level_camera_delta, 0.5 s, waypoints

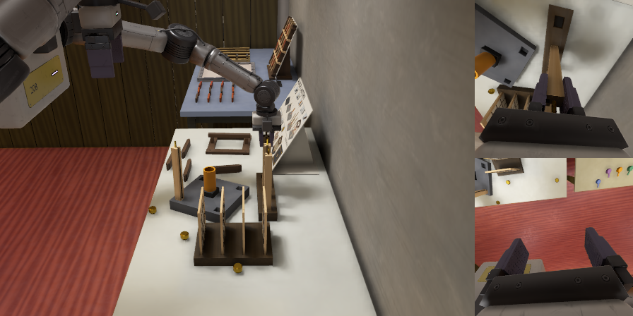R -240 211 809, 0 100 0, 7 0 -100, 94. L 89 643 1392, 0 100 1, 100 0 -2, 22. Base. Camera 854, -1 45 89, 100 2 0

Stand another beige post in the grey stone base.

L490447502500494500488
